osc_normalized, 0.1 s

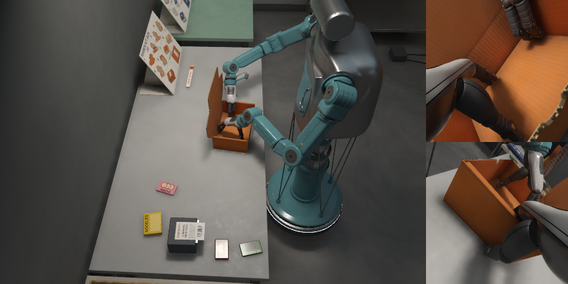R 446 -131 20, 0 6 -100, 3 100 6, 17, tips 15 30 125, 21 62 125, 4 63 125. L 448 34 20, 3 1 -100, -89 45 -2, 96, tips 15 12 123, 21 -106 124, 4 -106 125. Base. Camera 468 1350 1485, 4 -65 -76, -100 -3 -2

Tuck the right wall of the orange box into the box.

[0.000, 0.000, 0.000, 0.000, 0.000, 0.000, 0.65, 0.000, 0.000, 0.000, 0.000, 0.000, 0.000, 0.000, 0.000, 0.000, 0.000, 0.000, 0.000, 0.000, 0.000, 0.000, -1.00, 0.000, 0.000, 0.000, 0.000, 0.000, 0.000, 0.000, 0.000, 0.000, 0.012, 0.000, 0.000]
